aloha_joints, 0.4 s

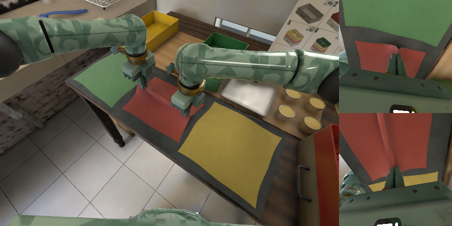R joints 92 20 -92 100 111 -104 58, 475 -43 812, 0 0 -100, 81 -58 0, 3. L joints 102 20 -104 73 120 -90 134, 594 119 812, -1 0 -100, 82 -58 0, 2. Torso joints 228. Base. Head 2 57. Camera 186 3 1248, 55 2 -84, 4 -100 0
[1.773, 0.355, -1.817, 1.282, 2.092, -1.577, 2.342, 0.02, 1.605, 0.348, -1.606, 1.739, 1.944, -1.815, 1.020, 0.02, 0.228, 0.000, 0.000, 0.000, 0.036, 0.993]

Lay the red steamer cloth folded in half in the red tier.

[1.867, 0.370, -1.801, 1.315, 2.197, -1.671, 2.385, 0.00, 1.724, 0.352, -1.592, 1.766, 2.092, -1.870, 1.061, 0.02, 0.228, 0.000, 0.000, 0.000, 0.037, 0.993]
